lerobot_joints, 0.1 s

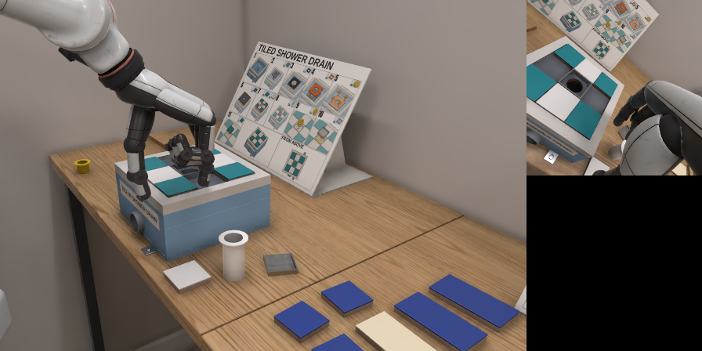R joints 63 -21 134 -8 38 -19, 267 -369 151, -8 1 -100, 56 -83 -5, 55, tips 21 14 177, 21 120 178, 9 62 105, -14 57 94, -31 56 84. Torso joints 458. Base. Camera -471 -483 492, 91 -4 -41, -3 -100 1
{"j1.pos": 63.2, "j2.pos": -20.8, "j3.pos": 133.7, "j4.pos": -7.9, "j5.pos": 38.2, "j6.pos": -19.4, "grip.pos": 41, "thumb_x.pos": 21.4, "thumb_y.pos": 13.8, "thumb_z.pos": 176.7, "index_x.pos": 21.2, "index_y.pos": 119.5, "index_z.pos": 177.9, "middle_x.pos": 9.2, "middle_y.pos": 61.6, "middle_z.pos": 105.4, "ring_x.pos": -13.8, "ring_y.pos": 57.0, "ring_z.pos": 93.6, "little_x.pos": -30.6, "little_y.pos": 55.6, "little_z.pos": 84.1, "t1.pos": 457.7, "forward.pos": 0.0, "left.pos": 0.0, "turn_left.pos": 0.0}

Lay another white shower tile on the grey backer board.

{"j1.pos": 74.1, "j2.pos": -21.3, "j3.pos": 138.0, "j4.pos": 11.3, "j5.pos": 35.9, "j6.pos": -41.3, "grip.pos": 41, "thumb_x.pos": 21.8, "thumb_y.pos": 14.0, "thumb_z.pos": 176.6, "index_x.pos": 21.2, "index_y.pos": 119.6, "index_z.pos": 177.9, "middle_x.pos": 9.2, "middle_y.pos": 61.7, "middle_z.pos": 104.8, "ring_x.pos": -13.8, "ring_y.pos": 57.0, "ring_z.pos": 93.6, "little_x.pos": -30.1, "little_y.pos": 56.3, "little_z.pos": 83.4, "t1.pos": 457.7, "forward.pos": 0.0, "left.pos": 0.0, "turn_left.pos": 0.0}
